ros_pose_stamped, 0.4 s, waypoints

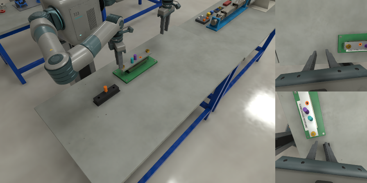R 446 -59 148, 1 1 -100, 89 -46 0, 30. L 462 380 168, 0 0 -100, -2 -100 0, 40. Base. Camera 1040 -630 843, -41 51 -75, 78 63 0
right_pose: {position: {x: 0.4456, y: -0.0592, z: 0.1481}, orientation: {x: -0.853, y: -0.521, z: -0.006, w: 0.004}}
right_gripper: {position: 0.0296}
left_pose: {position: {x: 0.4616, y: 0.3803, z: 0.1684}, orientation: {x: -1.000, y: 0.009, z: 0.001, w: 0.002}}
left_gripper: {position: 0.0405}
base: {forward: 0.0000, left: 0.0000, turn_left: 0.000}

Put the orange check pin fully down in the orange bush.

right_pose: {position: {x: 0.4534, y: -0.1810, z: 0.1381}, orientation: {x: -0.855, y: -0.518, z: 0.001, w: 0.001}}
right_gripper: {position: 0.0417}
left_pose: {position: {x: 0.4611, y: 0.3808, z: 0.1681}, orientation: {x: -1.000, y: 0.018, z: 0.000, w: 0.001}}
base: {forward: -0.0003, left: 0.0001, turn_left: 0.000}
